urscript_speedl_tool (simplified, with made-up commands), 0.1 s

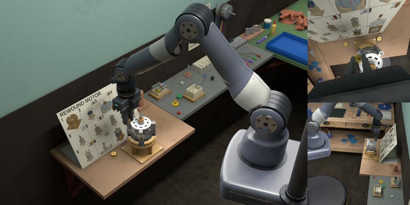R -106 1031 1215, 0 100 0, 60 0 80, 19. Base. Camera 1189, -1 62 79, 100 1 0

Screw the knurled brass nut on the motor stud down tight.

speedl(in_tool([0.000, 0.000, 0.000, 0.00, -0.01, 2.08]), a=5)
rq_move(233)
set_base([0.000, 0.000, 0.00])
